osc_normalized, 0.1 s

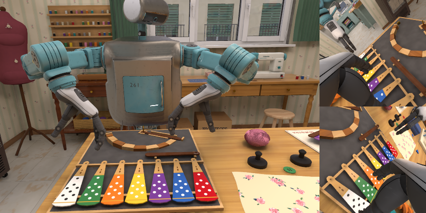R 618 -161 141, 16 -29 -94, 4 96 -28, 96, tips 15 -12 123, 21 106 124, 4 106 125. L 580 159 144, 0 0 -100, 1 100 0, 96, tips 15 12 123, 21 -106 124, 4 -106 125. Base. Camera 1112 49 385, -95 3 -30, 3 100 -1

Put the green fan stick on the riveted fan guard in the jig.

[-0.044, 0.001, -0.006, 0.059, 0.062, 0.090, -1.00, 0.000, 0.000, 0.000, 0.000, 0.000, 0.000, 0.000, 0.000, 0.000, 0.000, 0.000, 0.000, 0.000, 0.000, 0.000, -1.00, 0.000, 0.000, 0.000, 0.000, 0.000, 0.000, 0.000, 0.000, 0.000, 0.000, 0.000, 0.000]
